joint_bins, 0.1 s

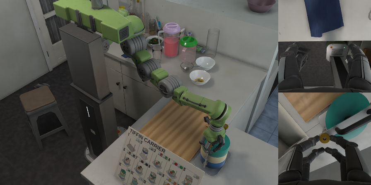R joints 102 55 21 33 127 139 55, -44 -796 205, 0 1 -100, 87 -49 -1, 22, tips 18 -19 146, 18 20 146, -18 8 143, -18 -8 143. L joints 10 -23 83 58 72 -161 152, 459 263 151, 0 0 -100, 0 -100 0, 126, tips 18 74 147, 18 -74 147, -18 -74 147, -18 74 147. Torso joints 716. Base. Camera -818 -1088 1253, 54 52 -66, 66 -75 -5

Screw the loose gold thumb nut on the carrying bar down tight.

129 127 125 135 123 134 161 15 128 129 128 128 128 128 128 128 128 128 129 128 128 128 128 128 128 128 128 255 128 128 128 128 128 128 128 128 128 128 128 128 128 128 128 128
